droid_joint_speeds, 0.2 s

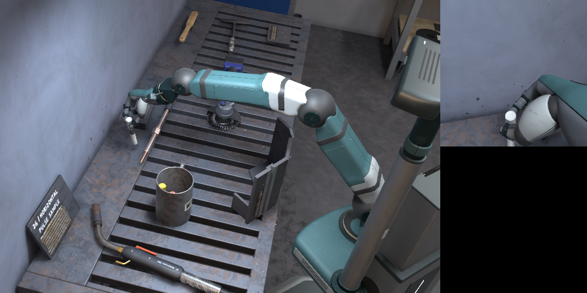R joints -37 35 67 32 40, 625 471 935, -4 46 -89, 99 11 2, 6, tips 16 32 124, 15 62 125, 6 44 68. Torso joints 411. Camera -428 943 1908, 58 -45 -67, -54 -84 10

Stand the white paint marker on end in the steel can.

[-0.02, -0.03, -0.64, 0.69, -0.25, 0.96, 0.000, 0.000, 0.000, 0.000, 0.000, 0.000, 0.000, 0.000, 0.000, 0.000]
